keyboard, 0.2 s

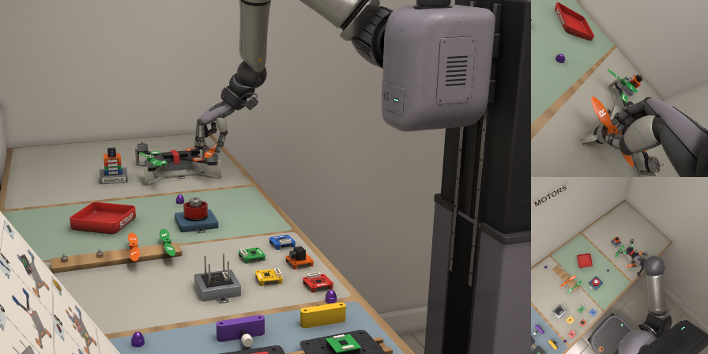R -130 450 1613, 0 100 0, -100 0 -4, 9, tips 12 27 104, 20 50 105, 5 48 105, -9 36 47. Base. Camera 523, 0 31 95, 100 1 0

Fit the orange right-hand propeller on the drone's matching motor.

> a1 f2 z5 thumb -1 -4 0 index 0 5 0 middle 0 5 1
